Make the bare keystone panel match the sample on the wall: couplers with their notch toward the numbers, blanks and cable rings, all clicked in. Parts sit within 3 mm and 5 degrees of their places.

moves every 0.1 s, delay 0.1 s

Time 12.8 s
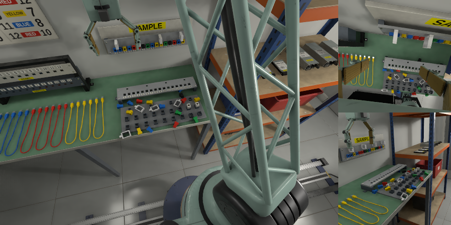C558 R436616411500600500597500523176e494466331

hold
R513500500
R534500500
R550499500
R553499499
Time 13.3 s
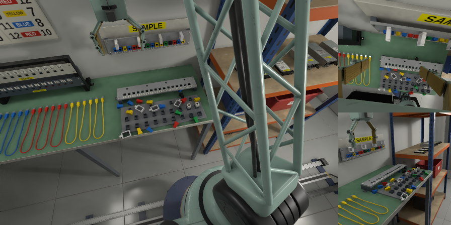C558 R445616411500600500597500523176e497464331

R552500499
R552500500
R552500500
R551500500
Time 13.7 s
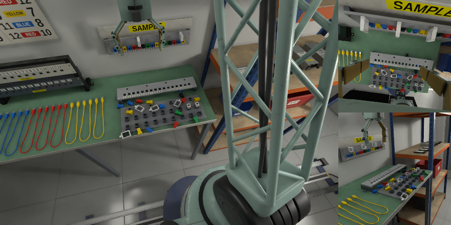C558 R468616411498600500597502523176e510459329

R552499500
R552500500
R552500500
R551500500
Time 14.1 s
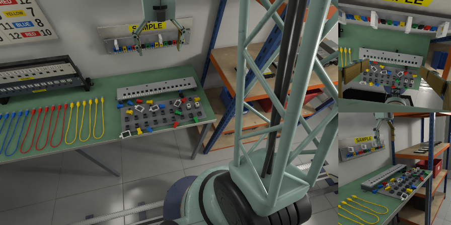C558 R490616411498600500597502523176e521455327

R552500500
R552499500
R552500499
R552500500
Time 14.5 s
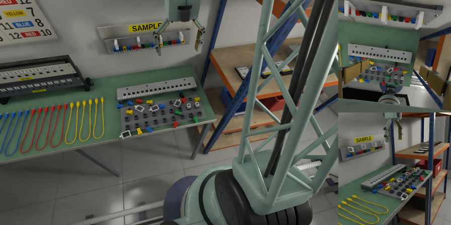C558 R512616412498600500597502523176e532453326

R552500500
R552500500
R538500500
R517500501
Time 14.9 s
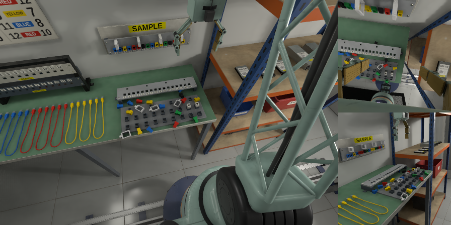C558 R534616412498600500597502523176e542452325

hold
hold
hold
hold
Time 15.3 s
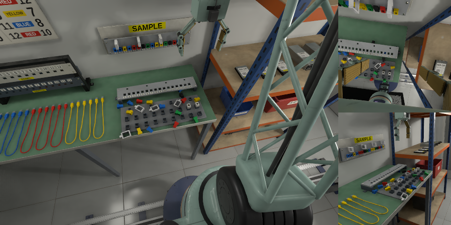C558 R536616412499600500597501523176e544452325

hold
R501500500 B500504500
B500511500
B500518500
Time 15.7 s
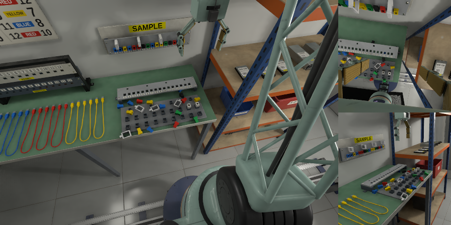C558 R536616412500600500597500523176e544452325

B500525500
B500532500
B500539500
B500544500
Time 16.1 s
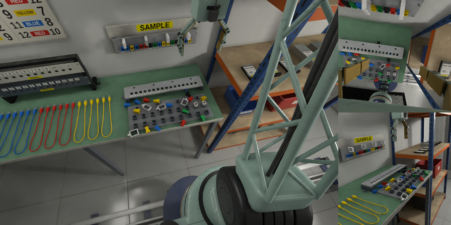C558 R536616412500600500597500523176e545452325

B500549500
B500554500
B500558500
B500562500
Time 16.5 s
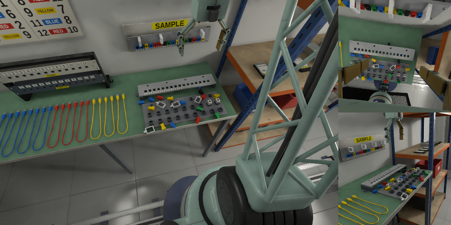C558 R536616412500600500597500523176e546452326

B500565500
B500567500
B500567501
B500568501
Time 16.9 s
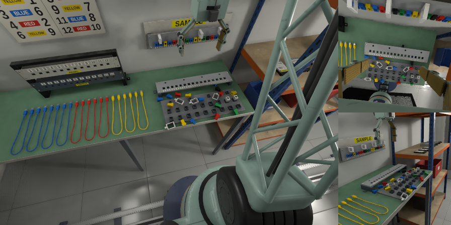C558 R536616412500600500597500523176e547452326

B500568500
B500568500
B500566500
B500563500
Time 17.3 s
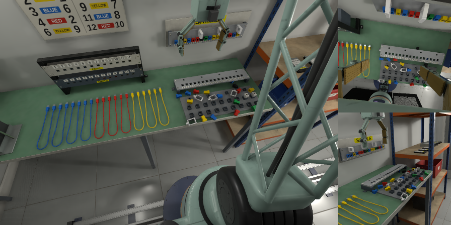C558 R536616412500600500597500523176e547452326

B500560500
B500556500
B500552500
B500546500
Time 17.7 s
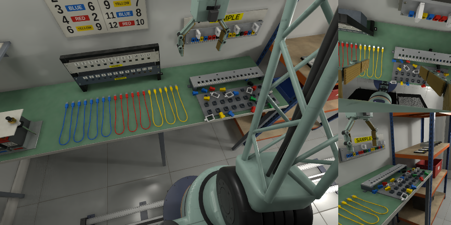C558 R536616412500600500597500523176e546451325

B500541500
B500535500
B500528500
B500521500
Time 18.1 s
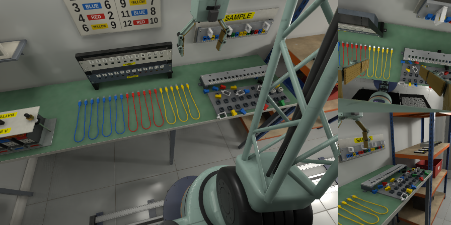C558 R537616412500600500597500523176e545451325

B500514500
B500508500
hold
hold
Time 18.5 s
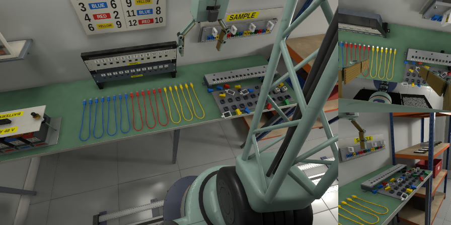C558 R536616412500600500597500523176e543452325

R502500500500500500460
R510501498498501500460
R521503496496503500460
R532510495494505500460
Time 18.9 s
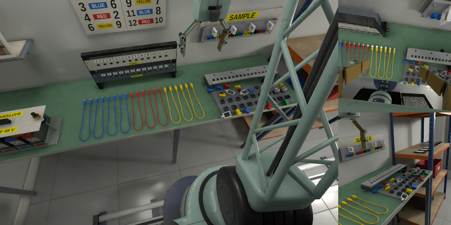C558 R539616411500600498598500521169e544452325

R539516493491505500460
R544521492488506499460
R547522492486506499460
R548522491485506500460
